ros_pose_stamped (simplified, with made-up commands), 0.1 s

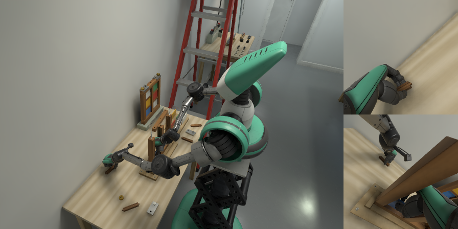R 401 82 121, 0 -1 -100, 100 1 0, 3, tips 15 37 124, 24 55 126, 5 55 125, -10 43 56, -22 42 51. L 627 214 15, 1 0 -100, -99 12 -1, 13, tips 15 -32 125, 25 -59 125, 6 -60 125, -10 -43 56, -22 -42 51. Base. Camera -33 886 1158, 30 -72 -62, -90 -43 5
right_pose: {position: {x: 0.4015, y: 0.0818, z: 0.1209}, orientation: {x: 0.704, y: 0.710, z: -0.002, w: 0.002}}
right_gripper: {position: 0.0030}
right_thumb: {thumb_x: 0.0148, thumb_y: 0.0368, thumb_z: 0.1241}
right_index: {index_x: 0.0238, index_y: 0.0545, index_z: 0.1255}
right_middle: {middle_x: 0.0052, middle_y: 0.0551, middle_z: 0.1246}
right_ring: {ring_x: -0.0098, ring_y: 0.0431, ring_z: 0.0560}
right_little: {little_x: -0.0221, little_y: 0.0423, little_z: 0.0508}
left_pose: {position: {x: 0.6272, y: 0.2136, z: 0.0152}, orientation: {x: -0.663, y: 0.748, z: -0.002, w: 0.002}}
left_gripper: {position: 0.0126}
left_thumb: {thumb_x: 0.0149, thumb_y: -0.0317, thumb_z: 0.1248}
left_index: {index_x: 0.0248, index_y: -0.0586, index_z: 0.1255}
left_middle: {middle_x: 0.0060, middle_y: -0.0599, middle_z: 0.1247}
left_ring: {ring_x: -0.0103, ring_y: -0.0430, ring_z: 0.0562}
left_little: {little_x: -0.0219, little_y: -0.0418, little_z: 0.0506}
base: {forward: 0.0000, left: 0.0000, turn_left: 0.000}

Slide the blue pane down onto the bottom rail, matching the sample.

right_pose: {position: {x: 0.4019, y: 0.0815, z: 0.1202}, orientation: {x: 0.704, y: 0.710, z: -0.003, w: 0.002}}
right_gripper: {position: 0.0065}
right_thumb: {thumb_x: 0.0148, thumb_y: 0.0348, thumb_z: 0.1241}
right_index: {index_x: 0.0237, index_y: 0.0575, index_z: 0.1255}
right_middle: {middle_x: 0.0052, middle_y: 0.0580, middle_z: 0.1246}
right_ring: {ring_x: -0.0100, ring_y: 0.0425, ring_z: 0.0558}
right_little: {little_x: -0.0214, little_y: 0.0415, little_z: 0.0515}
left_pose: {position: {x: 0.6266, y: 0.2139, z: 0.0130}, orientation: {x: -0.663, y: 0.748, z: -0.002, w: 0.002}}
left_gripper: {position: 0.0004}
left_thumb: {thumb_x: 0.0177, thumb_y: -0.0520, thumb_z: 0.1185}
left_index: {index_x: 0.0225, index_y: -0.0481, index_z: 0.1216}
left_middle: {middle_x: 0.0054, middle_y: -0.0501, middle_z: 0.1200}
left_ring: {ring_x: -0.0104, ring_y: -0.0432, ring_z: 0.0561}
left_little: {little_x: -0.0215, little_y: -0.0418, little_z: 0.0505}
base: {forward: 0.0001, left: 0.0000, turn_left: 0.000}
